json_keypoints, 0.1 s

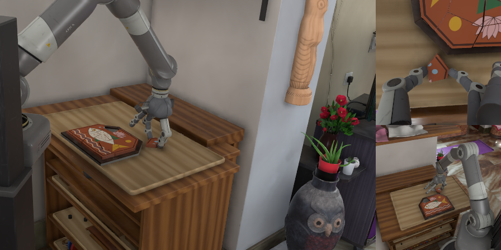R 448 -394 35, 3 2 -100, 78 63 4, 49, tips 0 -37 176, 30 123 159, 0 35 178, -30 123 158. Base. Camera -999 -486 706, 92 -2 -38, 3 -99 10
{"arm": {"points": [443.8, -397.3, 154.8, 420.7, -416.1, 33.5, 474.4, -372.8, 36.2], "thumb": [0.0, -37.4, 176.0], "index": [30.3, 122.8, 158.6], "middle": [0.0, 34.9, 178.0], "ring": [-30.3, 123.5, 158.2]}, "base": [0.0, 0.0, 0.000]}

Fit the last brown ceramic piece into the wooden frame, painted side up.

{"arm": {"points": [443.9, -397.5, 160.7, 426.6, -411.5, 39.7, 468.6, -377.6, 41.8], "thumb": [0.0, -34.4, 175.1], "index": [30.3, 114.8, 164.6], "middle": [0.0, 28.9, 177.0], "ring": [-30.3, 117.5, 163.2]}}
